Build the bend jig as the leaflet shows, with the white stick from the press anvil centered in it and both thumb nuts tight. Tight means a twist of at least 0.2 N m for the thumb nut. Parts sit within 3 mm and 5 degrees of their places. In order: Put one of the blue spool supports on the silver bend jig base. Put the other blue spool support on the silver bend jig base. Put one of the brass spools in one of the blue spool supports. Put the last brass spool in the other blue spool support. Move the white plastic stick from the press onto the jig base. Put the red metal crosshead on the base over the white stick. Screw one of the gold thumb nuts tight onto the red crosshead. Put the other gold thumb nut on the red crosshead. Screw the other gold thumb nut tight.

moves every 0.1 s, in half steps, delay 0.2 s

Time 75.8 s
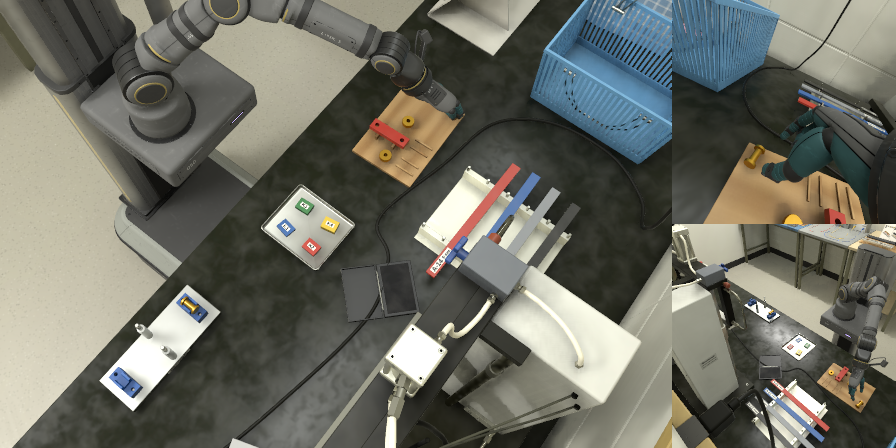C568 R558802433527592528571500430027t513512604i513567606m505536562e451743456

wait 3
R498498496
hold
hold
R507508506500502500500
R515518515500504500500
R520530522
R520536522499504498500
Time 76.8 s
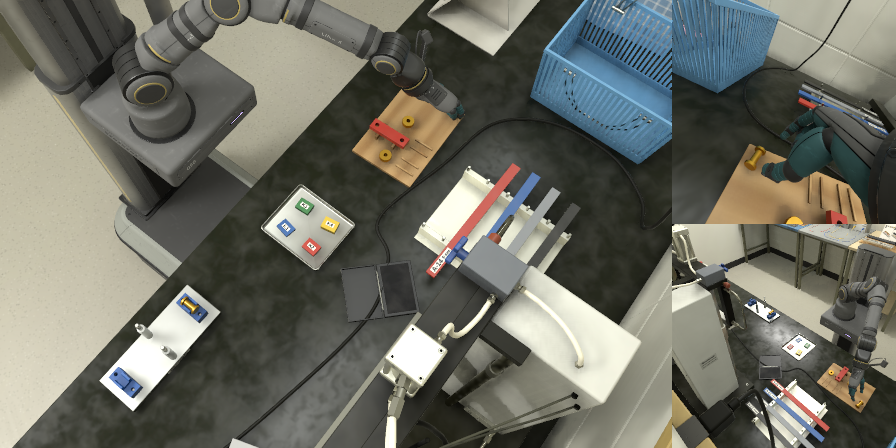C568 R559802434527592528571500429027t513512604i513567606m505536562e451743456

R513538516
R508536509
R504532505
R501530502
R499520498
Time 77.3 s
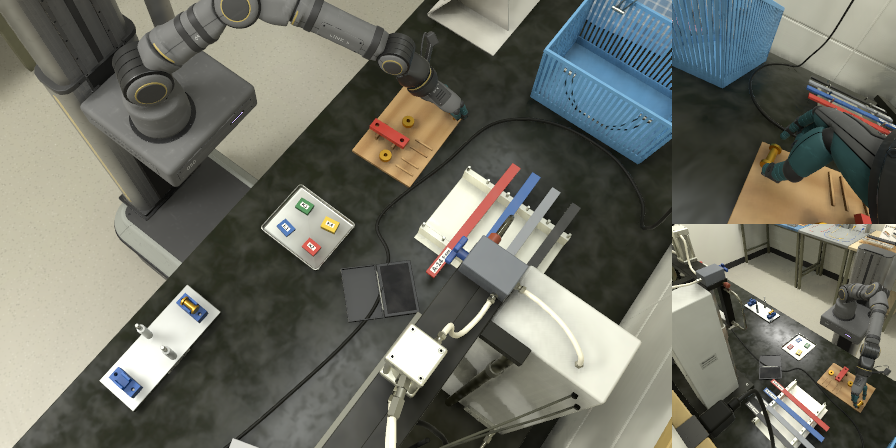C568 R563809437528592527569500428027t513512604i513567606m505536562e455748459

hold
hold
R499502498t500503500i500497500
Rt500506500i500495500
Ri500495500
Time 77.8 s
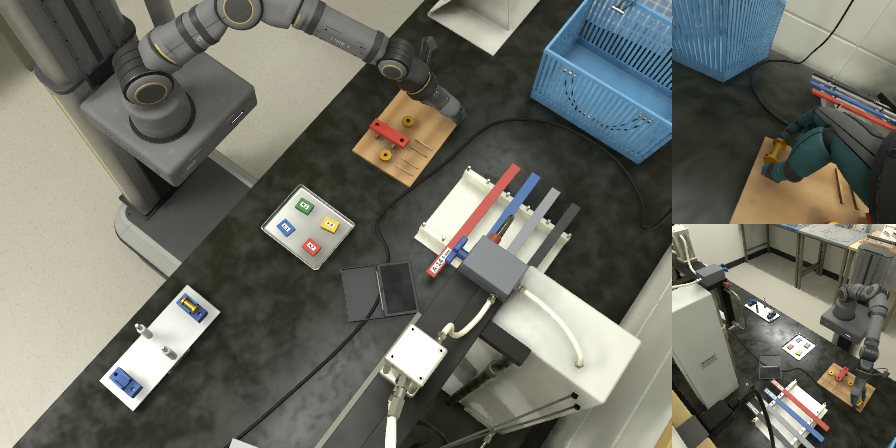C568 R563813437529592527569499428027t513512604i513567606m505536562e455750459

Rt500505500i500495500
Rt500500499i500498500
Rt500505499i500494499
Rt501511498i501488497m500500498
Rt501516497i502483496m500500497
Ri502485496
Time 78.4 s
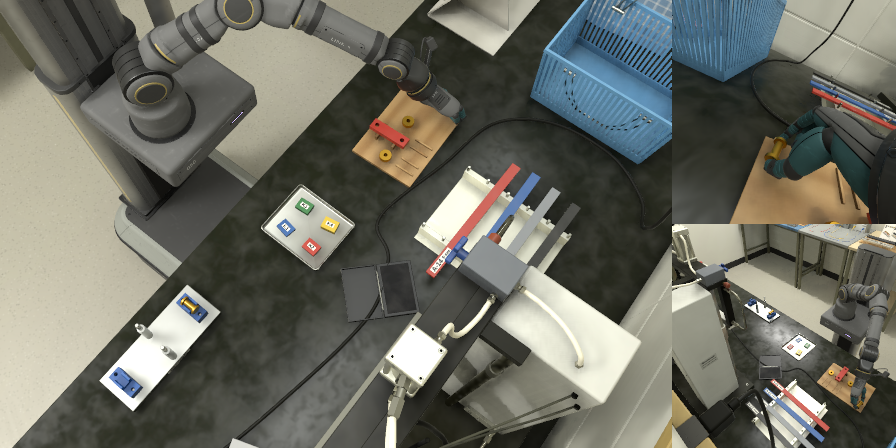C568 R563813437529592527569499428018t513518604i513561605m505536562e455750459

Rt501516496i502484496m500500497
Ri502485496
Rt501514497i501487497m500500497
Rt501513497i501488497
Rt501511497i501489497m500500497
Rt501510498i502490498
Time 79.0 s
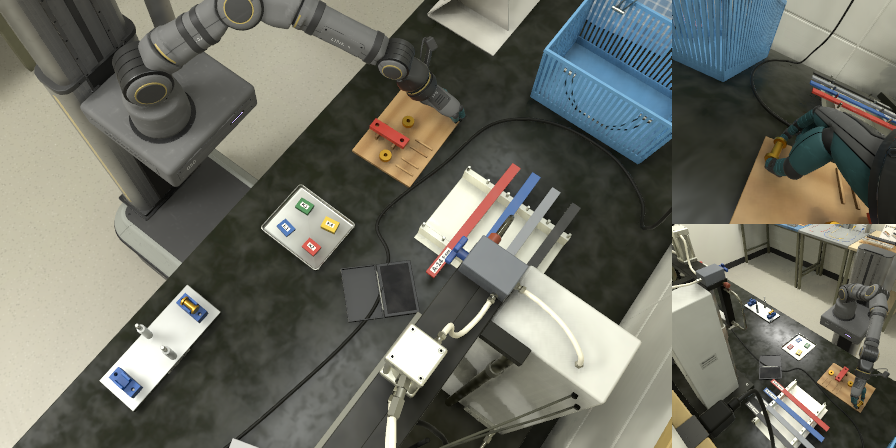C568 R563813437529592527569499428016t513519604i513559605m505536557e455750459

R497494499t501508498i502492498m500500498
R493474494495500504500i501492498m500501498
R488448488492498508500i501491498e491488508
R477414477486496513500t501512498i501489498e483478505
R464390468481496517500t501514497i502486497
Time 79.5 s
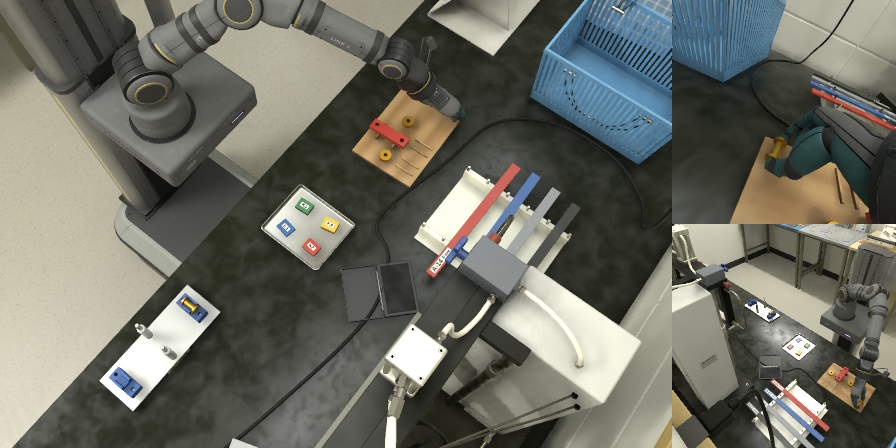C568 R562812437528592526569499428016t513519604i513559605m505537554e455750459

R449382452480496519500t501515497i502486496
R434388439478496520500t501513497i501486496
R418408422480496519500t501511498i501489497
R406430412483498516500t501510498i501490498
R395456404486498513500i501491498
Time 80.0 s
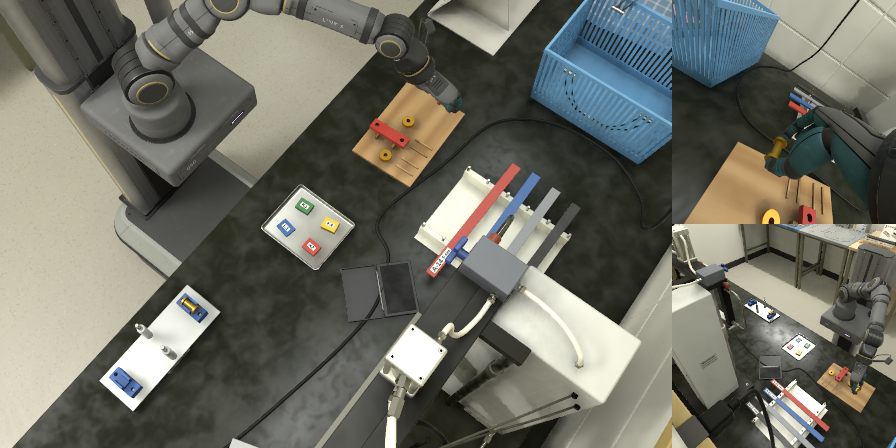C568 R555793430518597516571499430016t513519604i513558605m505537553e450743459

R391476399490498511500t501509498
R388490398491498510500i501492498
R388498398492498508500t500508499
R388500396492498508500
R388500396492498508500t500509498e435460465
